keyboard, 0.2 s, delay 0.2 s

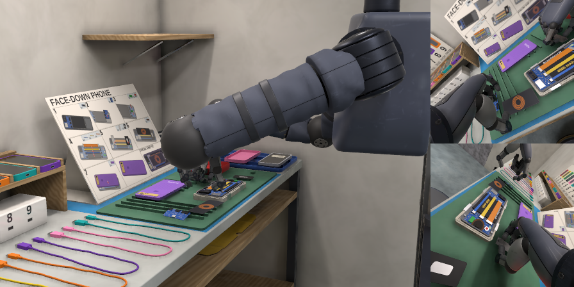R -22 435 1547, -1 100 -1, -43 -2 -90, 5, tips 17 33 106, 18 62 107, 6 44 66, -10 42 59, -22 41 54. L -32 377 1294, 1 100 -1, 91 -1 -41, 35, tips 15 -13 110, 16 -80 111, 7 -44 74, -10 -40 66, -22 -39 59. Base. Camera 1291, 0 20 98, 100 0 0

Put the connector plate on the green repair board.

R> f1 x3
